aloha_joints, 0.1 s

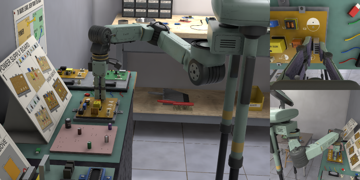R joints 61 99 -76 118 -76 98 -122, 640 -3 48, 0 0 -100, 2 -100 0, 16. Torso joints 615. Base. Camera 374 1487 669, 8 -93 -37, -100 -9 2
[1.056, 1.729, -1.330, 2.058, -1.319, 1.706, -2.127, 0.13, 0.615, 0.000, 0.000, 0.000]

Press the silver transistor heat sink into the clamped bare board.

[1.055, 1.729, -1.331, 2.057, -1.318, 1.707, -2.127, 0.07, 0.616, 0.000, 0.000, 0.000]
